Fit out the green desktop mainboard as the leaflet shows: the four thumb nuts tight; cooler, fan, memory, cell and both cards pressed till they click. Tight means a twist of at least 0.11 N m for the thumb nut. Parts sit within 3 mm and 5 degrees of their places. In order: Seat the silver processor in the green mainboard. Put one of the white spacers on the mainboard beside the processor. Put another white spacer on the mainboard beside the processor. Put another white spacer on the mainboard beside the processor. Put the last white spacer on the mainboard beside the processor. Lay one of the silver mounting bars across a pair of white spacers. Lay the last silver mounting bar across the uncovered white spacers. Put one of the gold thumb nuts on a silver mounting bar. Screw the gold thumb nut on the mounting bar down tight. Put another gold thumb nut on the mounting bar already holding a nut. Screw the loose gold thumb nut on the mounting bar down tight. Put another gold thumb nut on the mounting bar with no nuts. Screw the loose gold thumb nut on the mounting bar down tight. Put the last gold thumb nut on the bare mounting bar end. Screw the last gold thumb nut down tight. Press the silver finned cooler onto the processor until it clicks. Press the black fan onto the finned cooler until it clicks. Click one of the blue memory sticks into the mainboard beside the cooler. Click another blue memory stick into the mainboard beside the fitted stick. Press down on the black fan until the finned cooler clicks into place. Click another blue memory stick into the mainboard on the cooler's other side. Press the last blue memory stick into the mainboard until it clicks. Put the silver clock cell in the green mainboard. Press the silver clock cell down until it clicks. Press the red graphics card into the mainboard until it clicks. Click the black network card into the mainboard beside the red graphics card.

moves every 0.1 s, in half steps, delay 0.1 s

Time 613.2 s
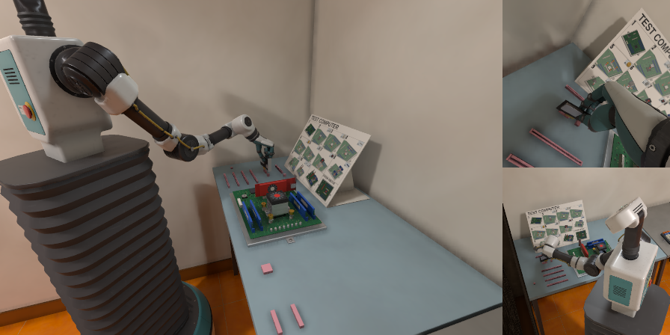C524 R513607507503600501592497540000t515540624i524553626m506551625r490541557l478541552e435564437

R515484435499438503500r499501499
R515484433500438500500
R514486431500438500500
R512486432499438503500
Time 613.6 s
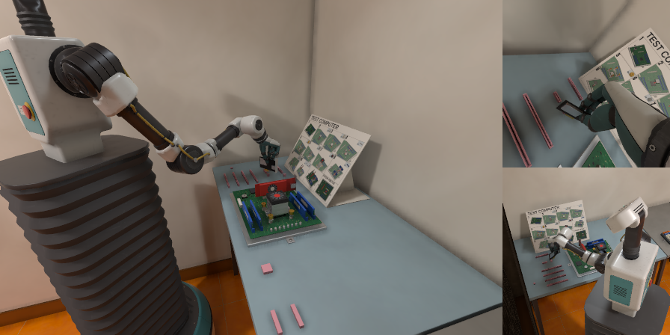C524 R516604494502600501568498573000t515540624i524553626m506551625r490542556l478541551e442569421

R514486431499438503500
R514488431499438503500
R514490431499440503500
R514492431499440503500
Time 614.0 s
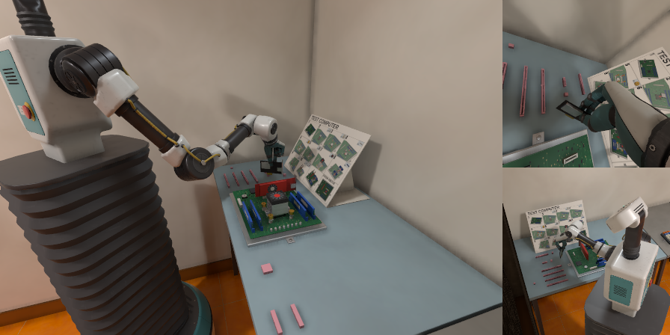C524 R519602481501600501532499595000t515540624i524552626m506551625r490542556l478541551e454566404

R515492430499440503500
R515494433499442503500
R513502445501450502500
R508510461500464500500
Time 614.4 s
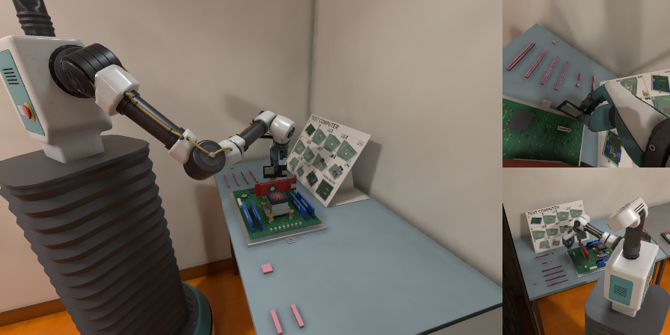C524 R522601468500600500492500600000t515540624i524552626m506551625r490542556l478541551e464558394

R503508479500480500500
hold
hold
R497498499
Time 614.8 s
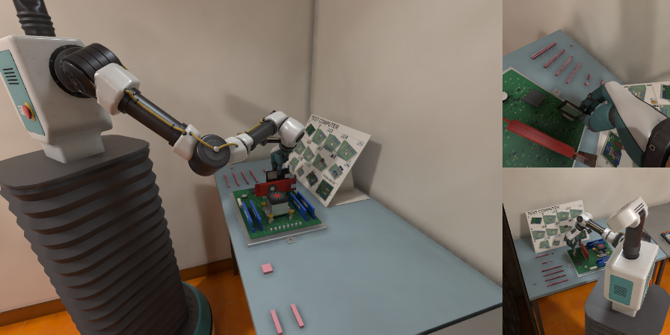C524 R523603462500600500475500597000t515540624i524552626m506551625r490542556l478541551e467555394

hold
hold
R497496499
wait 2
R496498500500502500500
R496500502503506501500
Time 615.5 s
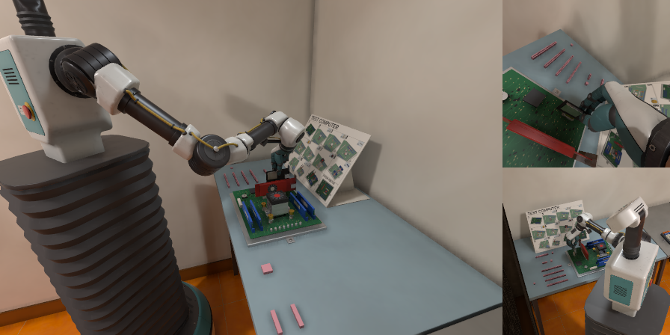C524 R523603462500600500476500597000t515540624i524552626m506551625r490542556l478541551e467555394

R496504502504506500500
R496506502504504500500
R496506502
R496506502
